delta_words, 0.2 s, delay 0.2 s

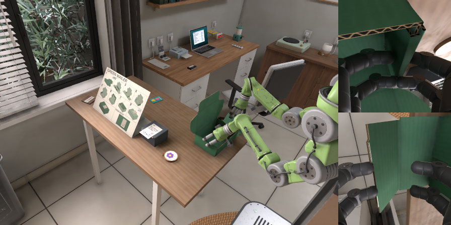R 495 896 1148, -17 97 -16, -67 -23 -70, 44, tips 18 -32 130, 18 28 130, -18 28 130, -18 -32 130. L 269 897 920, -59 79 16, -62 -32 -72, 6, tips 17 14 131, 18 -8 125, -18 -3 125, -18 10 124. Base. Camera 953, 4 60 80, 100 -7 0

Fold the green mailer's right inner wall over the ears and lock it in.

R left 1 up 6 tipnear 1 close 1t500502500i500501501m500501500r500502500 L right 1 down 24 near 3 tipnear 2 tipright 2 close 6t501481486i500512492m500521489r500472489 B500500500
